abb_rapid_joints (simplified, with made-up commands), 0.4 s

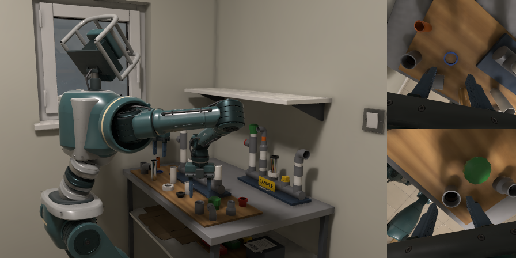R joints 103 47 -125 123 -97 64 24, 359 -187 86, 0 1 -100, 78 -62 0, 54. L joints 95 54 -109 80 -84 76 -141, 517 370 118, -1 0 -100, 25 -97 -1, 56. Torso joints 372. Base. Camera -467 -1249 568, 59 79 -17, 80 -60 1
T_ROB_R: MoveAbsJ [103.0,46.8,-124.7,123.4,-96.6,63.8,24.0], v10, fine, tool0;
T_ROB_R: g_MoveTo 54.2;
T_ROB_L: MoveAbsJ [95.2,54.3,-109.4,79.7,-84.1,76.3,-141.2], v10, fine, tool0;
T_ROB_L: g_MoveTo 56.0;
Set_torso [372.5];
Set_base [0.0,0.0,0.0];

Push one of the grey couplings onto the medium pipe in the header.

T_ROB_R: MoveAbsJ [102.7,46.6,-124.9,123.2,-97.0,63.5,24.1], v10, fine, tool0;
T_ROB_L: MoveAbsJ [88.0,52.2,-111.8,76.3,-85.8,67.2,-139.6], v200, fine, tool0;
Set_torso [375.1];
